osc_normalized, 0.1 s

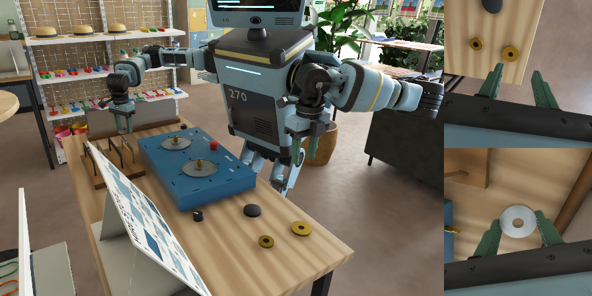R 429 -427 67, 1 -1 -100, 24 -97 1, 54. L 342 401 215, 0 2 -100, -96 28 1, 46. Base. Camera 1009 751 614, -63 -62 -46, -70 71 0

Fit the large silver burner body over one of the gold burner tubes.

[-0.002, 0.055, 0.122, 0.006, 0.000, 0.000, 0.20, 0.000, 0.000, 0.000, 0.000, 0.000, 0.000, 0.17, 0.000, 0.000, 0.000]
